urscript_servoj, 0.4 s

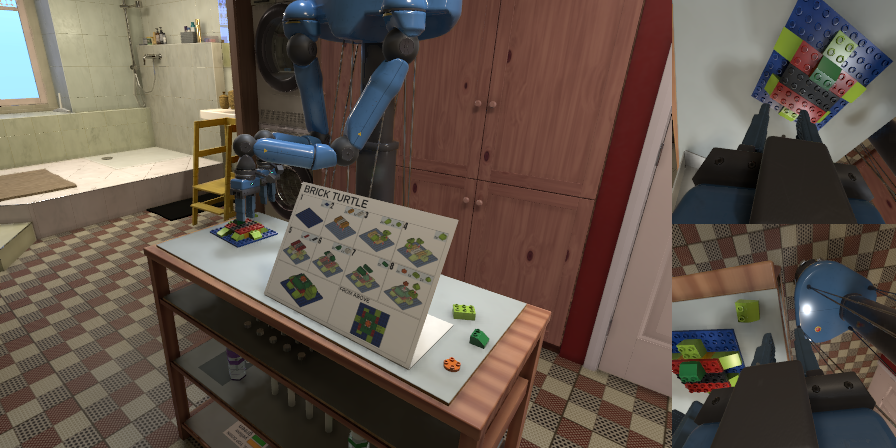R joints -4 -21 126 0 -104 91, 300 -200 71, 1 0 -100, -100 -6 -1, 30. L joints -37 23 79 -5 -98 -38, 501 -75 92, 11 3 -99, -95 -27 -12, 40. Torso joints 760. Base. Camera 1271 968 554, -71 -60 -36, -65 76 0
servoj([-0.0699, -0.3726, 2.1933, 0.0037, -1.8147, 1.5808]) # right
rq_move(173) # right
servoj([-0.6425, 0.4036, 1.3740, -0.0923, -1.7047, -0.6652]) # left
rq_move(145) # left
set_torso([0.760])
set_base([0.000, 0.000, 0.0000])

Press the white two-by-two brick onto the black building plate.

servoj([-0.0698, -0.3732, 2.1930, 0.0032, -1.8137, 1.5806]) # right
servoj([-0.4496, 0.2375, 1.5653, -0.1939, -1.5624, -0.2440]) # left
set_base([0.000, 0.000, 0.0003])
